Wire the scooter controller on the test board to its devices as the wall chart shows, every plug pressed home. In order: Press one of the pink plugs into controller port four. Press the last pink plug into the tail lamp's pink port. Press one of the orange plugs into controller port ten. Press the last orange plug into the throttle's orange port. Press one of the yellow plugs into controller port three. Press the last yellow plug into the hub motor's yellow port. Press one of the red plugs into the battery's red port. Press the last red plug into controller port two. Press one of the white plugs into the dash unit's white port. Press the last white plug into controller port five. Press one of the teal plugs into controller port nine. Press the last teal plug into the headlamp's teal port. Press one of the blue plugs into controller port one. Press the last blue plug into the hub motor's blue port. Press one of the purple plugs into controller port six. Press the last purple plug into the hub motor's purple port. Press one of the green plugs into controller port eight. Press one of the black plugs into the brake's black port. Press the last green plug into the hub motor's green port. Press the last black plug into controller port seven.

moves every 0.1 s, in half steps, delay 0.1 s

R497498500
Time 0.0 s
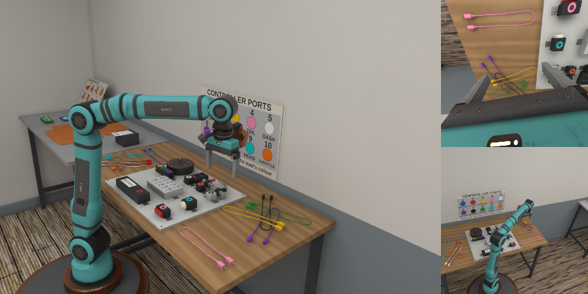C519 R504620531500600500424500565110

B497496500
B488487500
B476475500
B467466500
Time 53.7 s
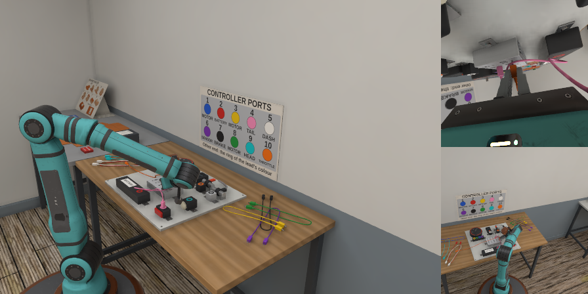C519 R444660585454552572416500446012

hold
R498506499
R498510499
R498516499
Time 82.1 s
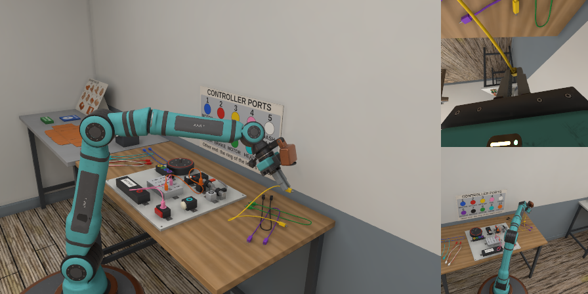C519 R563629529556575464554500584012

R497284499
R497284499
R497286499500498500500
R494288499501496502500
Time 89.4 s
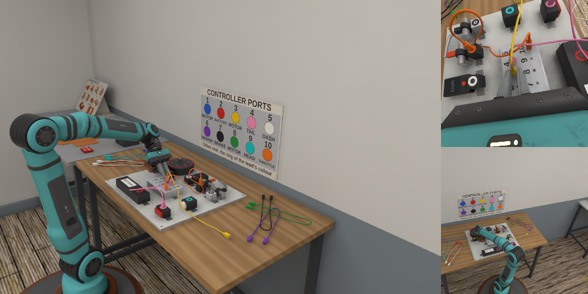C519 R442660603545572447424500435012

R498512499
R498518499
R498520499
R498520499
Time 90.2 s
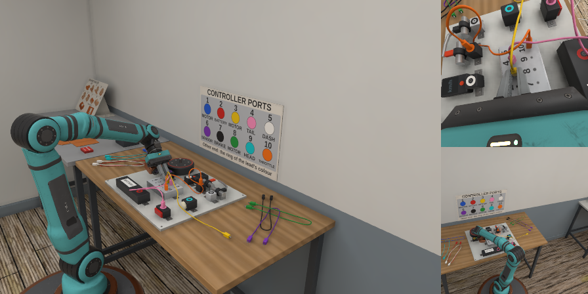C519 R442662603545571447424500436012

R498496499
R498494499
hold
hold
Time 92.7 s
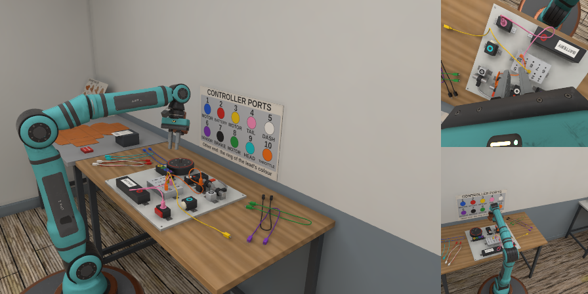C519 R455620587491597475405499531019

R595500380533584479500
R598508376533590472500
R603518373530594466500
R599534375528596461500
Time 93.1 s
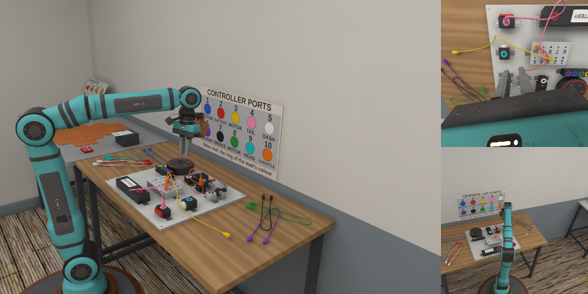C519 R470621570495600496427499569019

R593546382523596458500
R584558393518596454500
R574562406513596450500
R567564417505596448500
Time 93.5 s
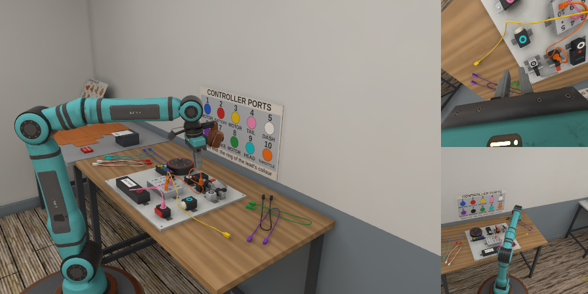C519 R482627554513599506464499593019

R560564424499596446500
R552566432494594447500
R547568440489592448500
R539572448483588452500
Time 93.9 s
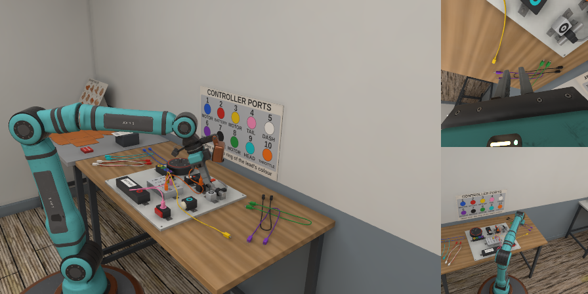C519 R492637542539592494514501599019

R532574456480584456500
R526576464476578460500
R523578467474574464500
R522576468474566469500
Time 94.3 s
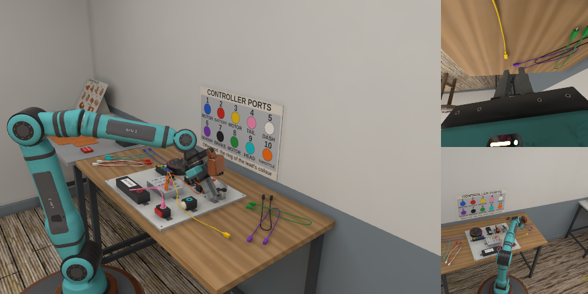C519 R498648534549580466556501583019

R523574468478554477500
R521566470483540483500
R520556470489524491500
R515546474
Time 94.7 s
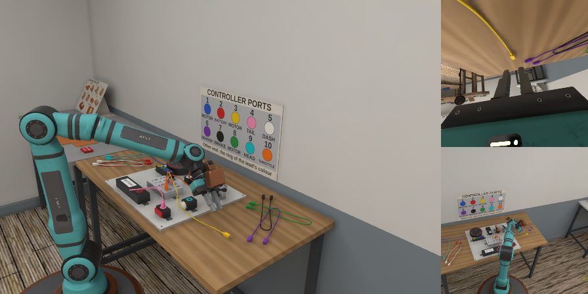C519 R501659529545568442579500561019

R512532477
R509524484498502499500
R505514489
R502508494
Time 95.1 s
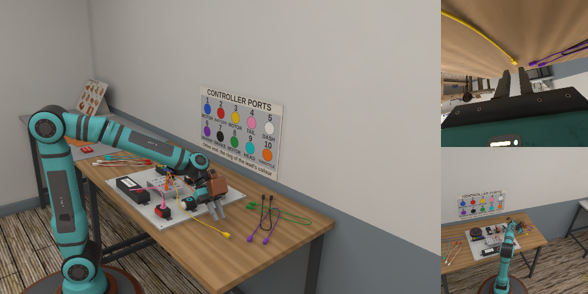C519 R504666526543566438582500557019

hold
hold
hold
hold
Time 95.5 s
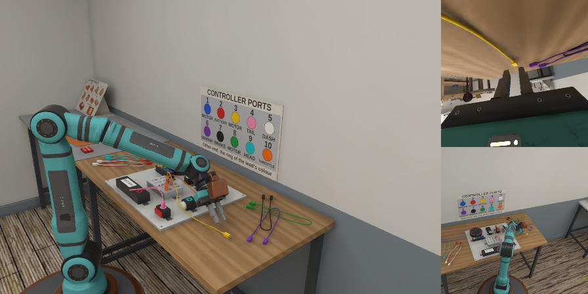C519 R505667525543566438582500557019

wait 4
R499504494500490500508
R503512485500482500500
R508522474500472500500
R515530466500470500500
R519534467500474500500
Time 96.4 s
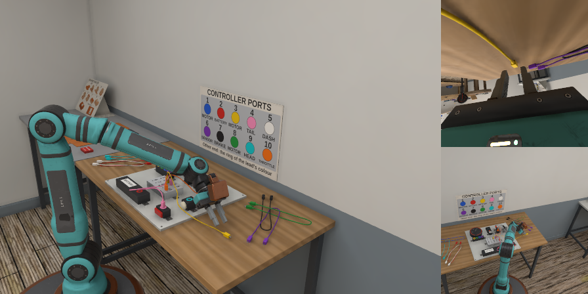C519 R506669523548566442577500564027

R521532470
R518524478
R513516484
hold
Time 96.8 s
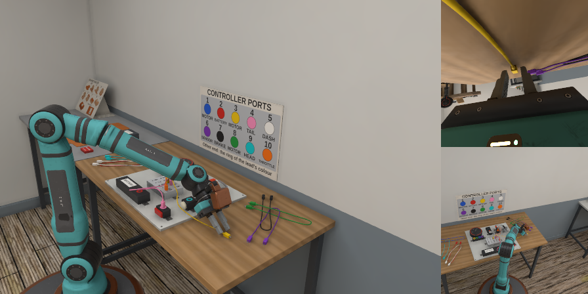C519 R509674519553566446571500570027

hold
hold
hold
R499498499500500500473
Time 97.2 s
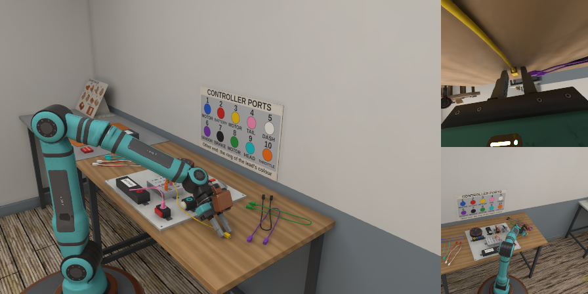C519 R510675518553566447571500571027

hold
hold
hold
hold
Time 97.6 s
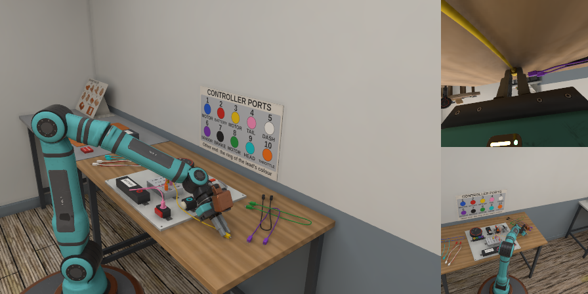C519 R510675518553566447571500571012

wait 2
R496488501
R496474504501502501500
R492448508504506504500
R484422518511510508500
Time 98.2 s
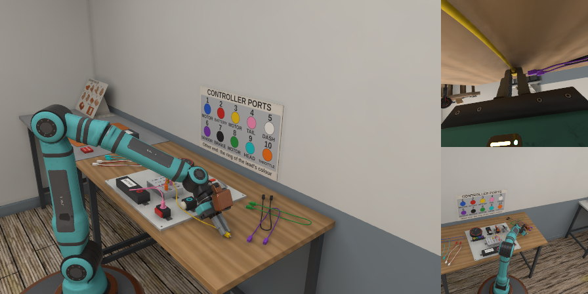C519 R509673518552567447571500570012

R473394536520518517500
R460378556527526523500
R444370582537532528500
R432372605544536532500
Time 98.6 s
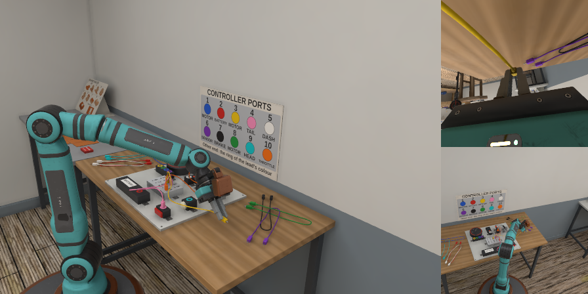C519 R506659523542575449578500563012

R421378621548538532500
R415384631551540531500
R412388636553540529500
R410392640554540526500
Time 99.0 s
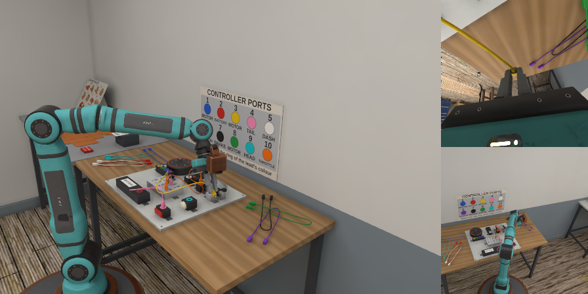C519 R493639543518592465590499544012

R407402644557540524500
R405416646559540521500
R401438653560540518500
R398458657558540516500
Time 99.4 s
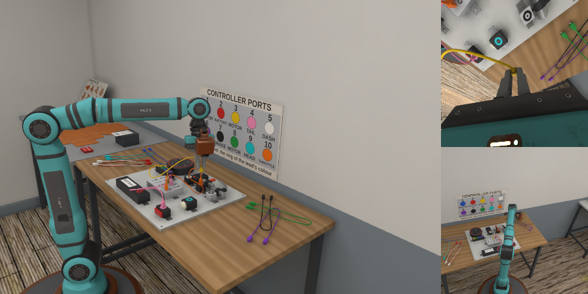C519 R480626565504600491597499524012

R396474662559540513500
R395486665559540509500
R394492667562542505500
R395494667562542501500
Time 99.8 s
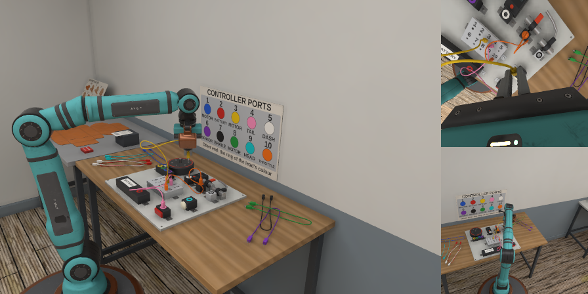C519 R465623589500598520600499503012

R394496667562542498500
R396496664560540495500
R398496660558538494500
R401496654551536491500
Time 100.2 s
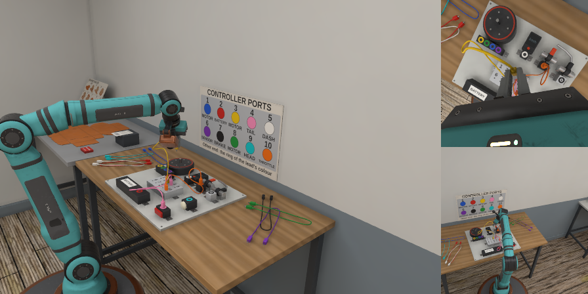C519 R449623614509588547598499482012

R405500647543530492500
R408508642535524492500
R413528634526516495500
R419554624
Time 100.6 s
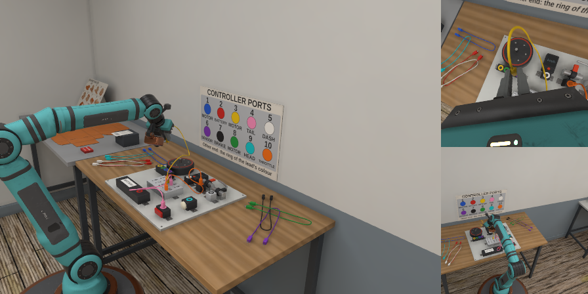C519 R437623634520578560595499469012

R432584603510504499500
R446612581
R463622556
R476620534
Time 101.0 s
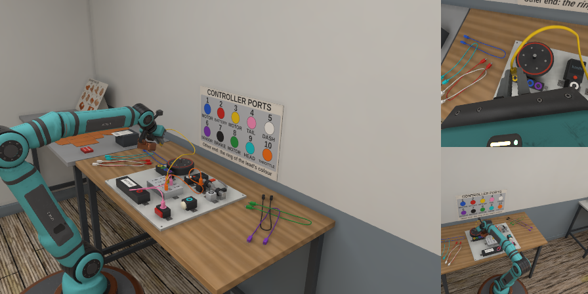C519 R428635650523574563594500466012

R485604518
R492584507
R494564502
R497548499
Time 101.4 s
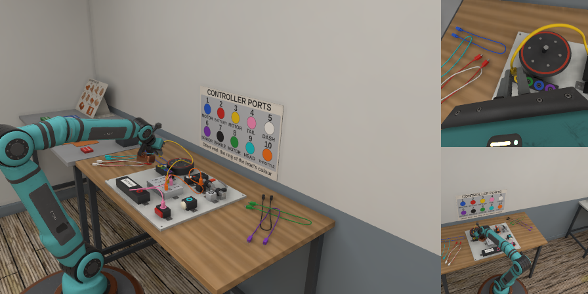C519 R425652653522574564594500466012

R497534499
R499522498
hold
hold
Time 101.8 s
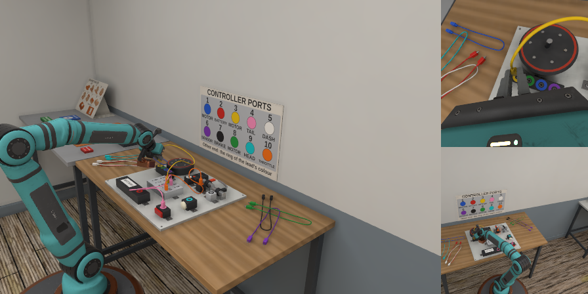C519 R425657653522574564594500466012

hold
hold
hold
hold
hold
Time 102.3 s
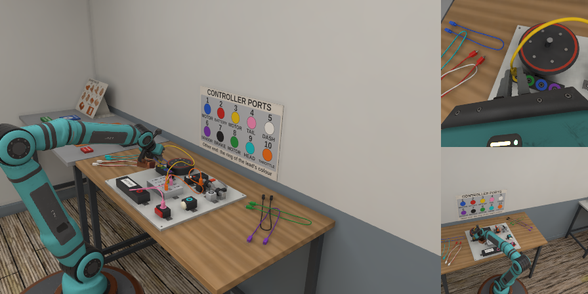C519 R425657653522574564594500466012

R499498496
hold
hold
hold
hold
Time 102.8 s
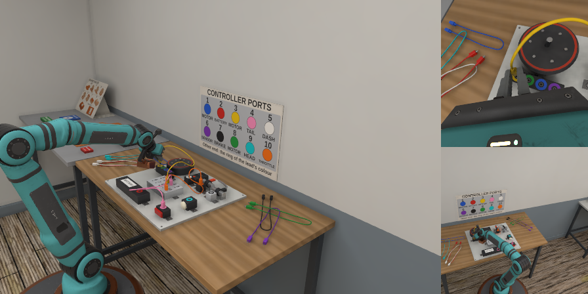C519 R425658653522574564594500466012

R498502494
R497506491
R497510491
R497512492
R498514494
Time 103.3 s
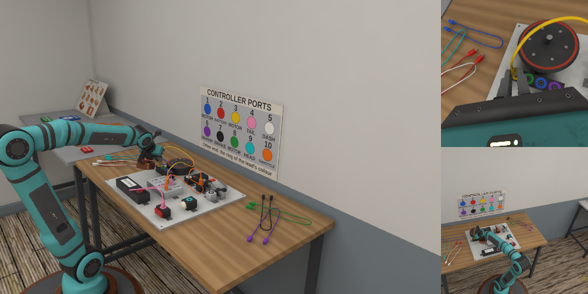C519 R425659652522574564594500466012

R499512496
hold
hold
hold
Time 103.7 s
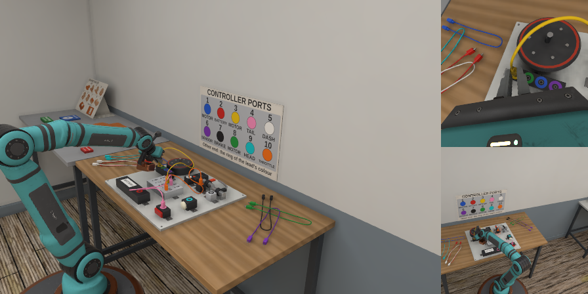C519 R425660652523573564594500466012

hold
R497510497
R497514497
R497520499
R497522499
hold
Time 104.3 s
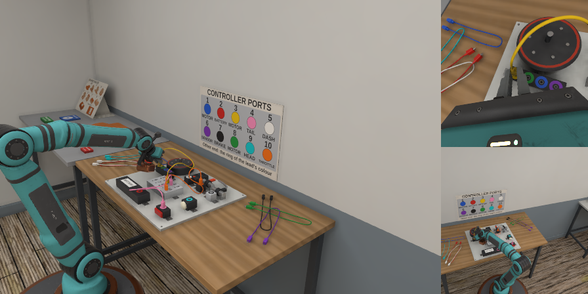C519 R425661652523573565594500466012

hold
R497508499
R497504499
R497498499
R497496499
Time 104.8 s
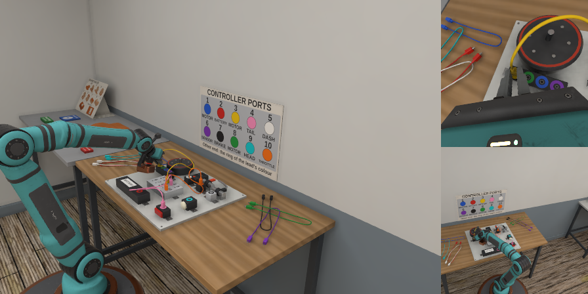C519 R425662652523573565594500466012

R497494499
hold
hold
R497494497500500500510
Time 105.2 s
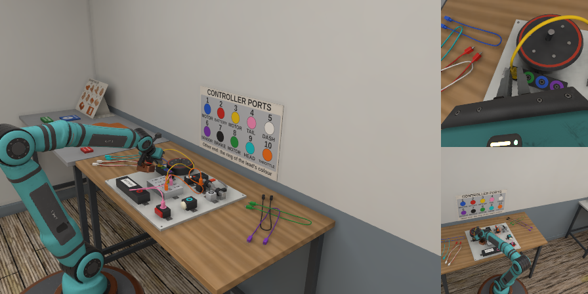C519 R425662652523574563594500466012

R497494497500500500507
hold
R499498498
R499498498
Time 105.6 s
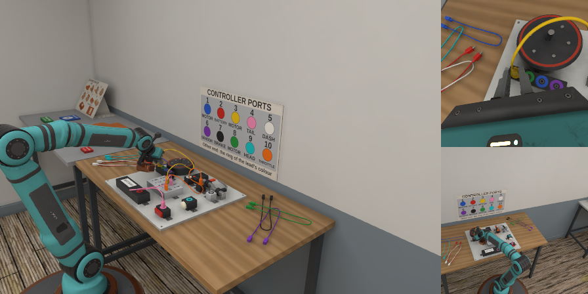C519 R425661652523574563594500466019

R499490496
R497478491
R495454485498496501500
R490430478494492502500
R489398474484482503500
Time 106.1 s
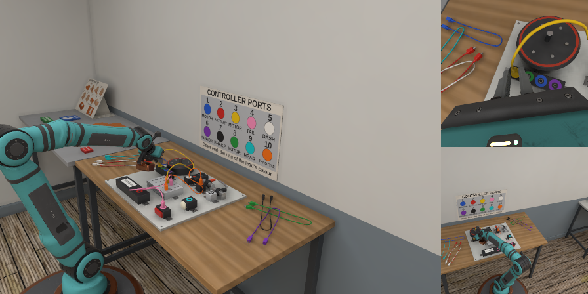C519 R425659651522574563594500466019

R487376475475472507500
R484360484463458508500
R481356497454446507500
R468370520446438504500
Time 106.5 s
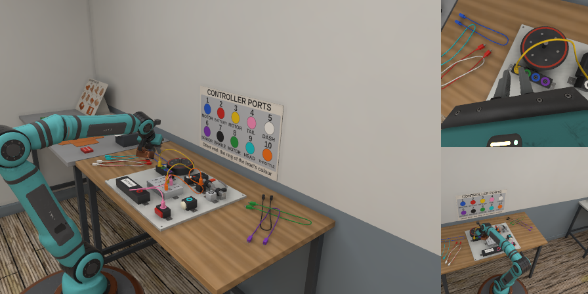C519 R423643647513581557598500478019

R455396539439432501500
R438442563438430496500
R425488579436430491500
R415532591437430485500
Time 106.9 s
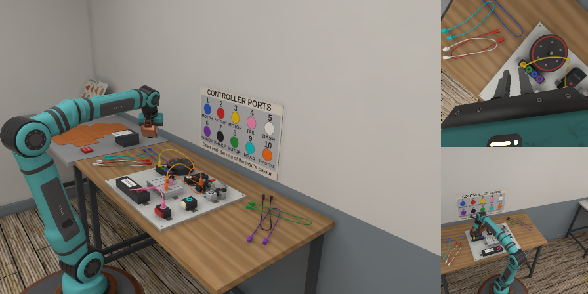C519 R418626652497594533599499511019

R410564598439428479500
R412578597443428474500
R417582593446426469500
R425576582451426465500
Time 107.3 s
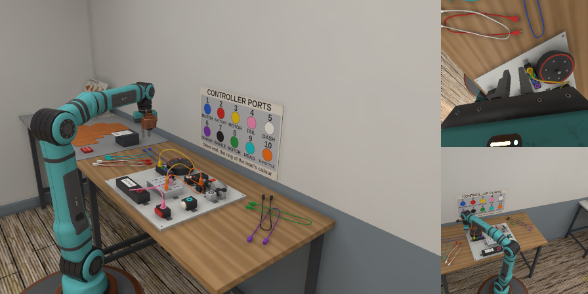C519 R405633666501600500588499547019

R434568574455424459500
R443560567461424456500
R449554560466422452500
R453550556471422449500
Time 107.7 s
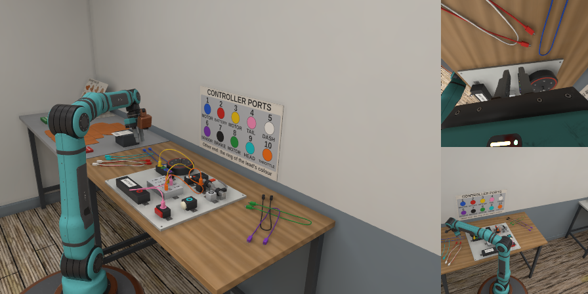C519 R395644678525595480563499577019

R457550555477422448500
R462550552482424448500
R469552547489428451500
R483554536494440456500
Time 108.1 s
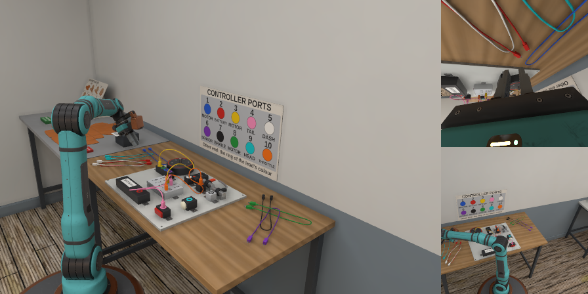C519 R387653688560579486523500597019

R496556525498452466500
R512552515500468478500
R520546507
R524536502
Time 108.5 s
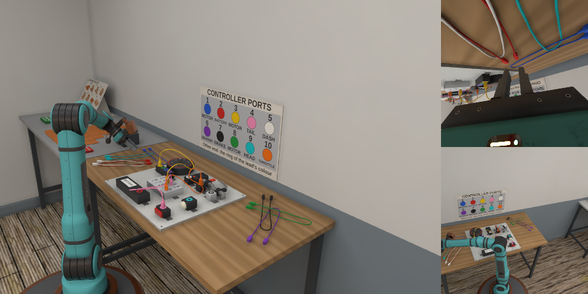C519 R387662692574567501498501600019

R522528501
R516518499
R510512498
hold
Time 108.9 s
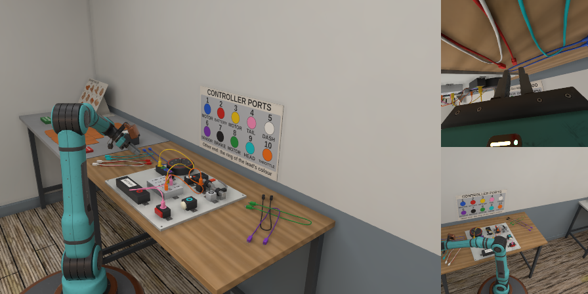C519 R390666693575566503496500600019

hold
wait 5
R502498496
hold
hold
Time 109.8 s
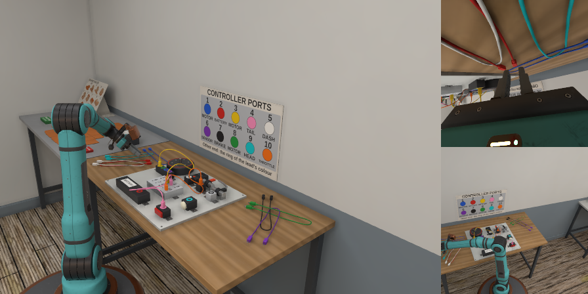C519 R390667693575566503496500600019

R510504498500502498508
R518512499
R532524499500504498500
R542532499500504500500
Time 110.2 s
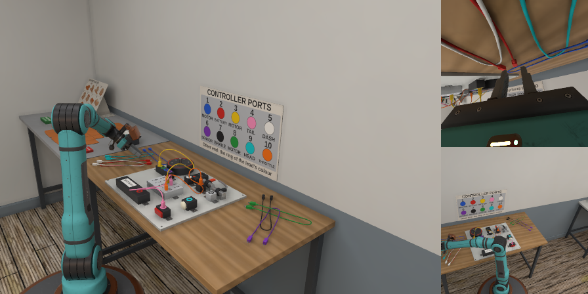C519 R392668693576566502497500600027

R546532497
R542530499
R530522497
R522514498
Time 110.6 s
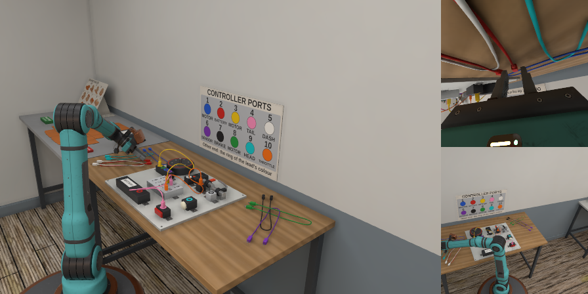C519 R398673693575566501498501600027

hold
R506502498
hold
hold
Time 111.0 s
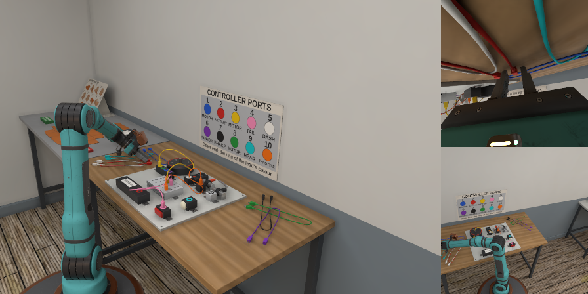C519 R400675693575566501498500600027

hold
R500498496500502500473
hold
hold
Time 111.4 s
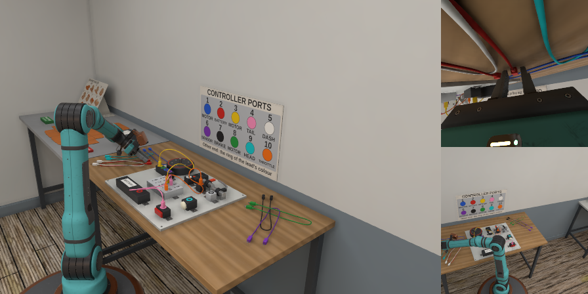C519 R401675693575566501499500600015

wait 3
R500488498
R496474498502500502500
R484450496502504508500
R466424494502510518500
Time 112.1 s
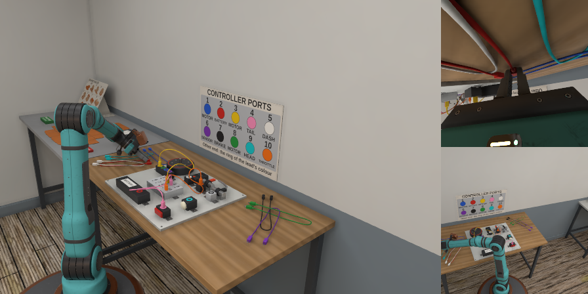C519 R400674693575566500499500600012

R440394490502514532500
R416372489502516546500
R394354485504514558500
R381342482503510566500
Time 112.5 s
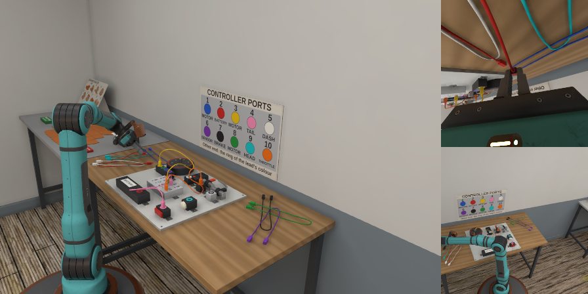C519 R392659692564577496506500600012

R376332477505506572500
R377326472506502572500
R382320467507500570500
R390316463506500564500
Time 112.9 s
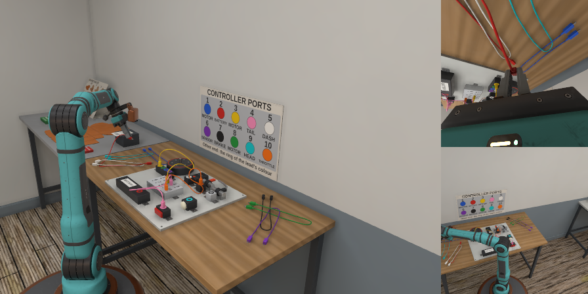C519 R376638689537593497510500600012

R395314458503500554500
R401312457504502544500
R409310459503506534500
R422312462503514528500
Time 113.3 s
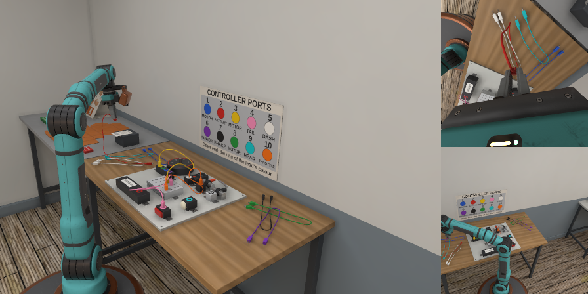C519 R359611684509600499510500599012

R436322469503524526500
R451338476504532528500
R463360482507540529500
R471382486508544531500
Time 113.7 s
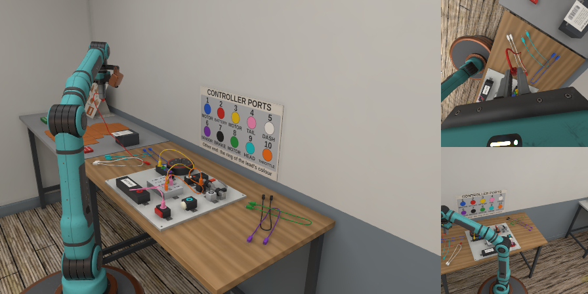C519 R348581679493600502522499597012

R476398488510546531500
R477410488512546530500
R480418488513544527500
R484426490514540525500
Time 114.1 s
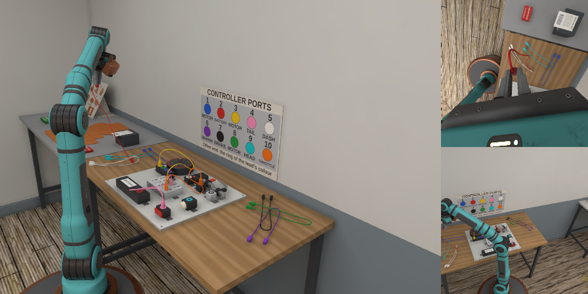C519 R344567678481598509542500591012

R487438489513536520500
R494450490513532518500
R499462491512526514500
R501470492509522513500
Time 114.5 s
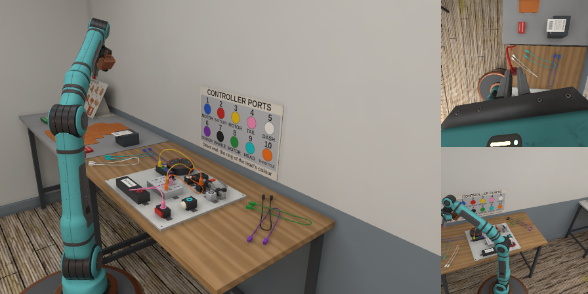C519 R342557677472594521561500579012

R502478493
hold
R500492494
hold
